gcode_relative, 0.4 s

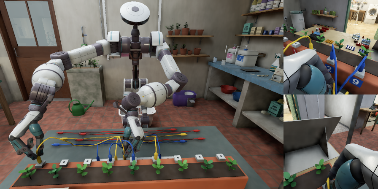R 998 -413 162, 28 35 -89, 71 -70 -6, 0, tips 20 46 154, 25 67 156, 9 54 89. L 932 -58 87, 34 -42 -84, -71 -70 6, 0, tips 20 -48 154, 25 -67 156, 9 -54 89. Base. Camera 1457 -15 602, -92 5 -39, 5 100 0

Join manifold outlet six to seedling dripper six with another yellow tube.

T1 G91 G1 X0.6 Y-0.5 Z-12.7
T2 G91 G1 X1.3 Y0.2 Z-12.2 A0.0 B0.0 C0.0 S0.5
